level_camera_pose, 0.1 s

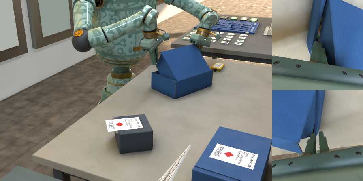R 84 438 1344, 16 98 14, -51 20 -84, 10. L 293 478 1500, -25 95 -19, -74 -31 -59, 0. Base. Camera 589, 0 40 92, 100 0 0
R521609586516598514449520416010 L573620625475595481426469441000 B500500500

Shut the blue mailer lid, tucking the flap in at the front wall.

R519603585511599510479512403030
